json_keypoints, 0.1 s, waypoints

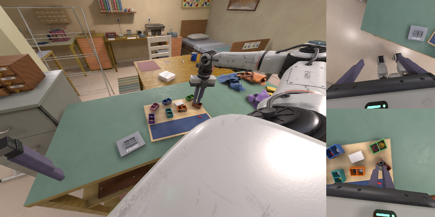R 322 -602 59, 0 1 -100, -75 -66 -1, 14. L 350 106 225, 0 0 -100, 0 -100 0, 128. Base. Head -48 43. Camera 125 -62 496, 48 -54 -68, -75 -66 0
{"right": {"points": [321.8, -603.5, 179.5, 334.3, -591.1, 59.6, 308.9, -613.4, 59.4]}, "left": {"points": [349.9, 105.9, 345.0, 349.9, 31.9, 225.1, 349.9, 179.9, 225.0]}, "base": [0.0, 0.0, 0.000], "head": [-0.844, 0.754]}

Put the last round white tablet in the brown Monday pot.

{"right": {"points": [328.9, -609.5, 173.5, 340.5, -599.6, 53.4, 316.1, -619.8, 53.5]}, "left": {"points": [350.2, 105.9, 344.7, 350.1, 31.9, 224.7, 350.1, 179.9, 224.7]}, "base": [-0.4, 0.0, 0.000], "head": [-0.843, 0.754]}
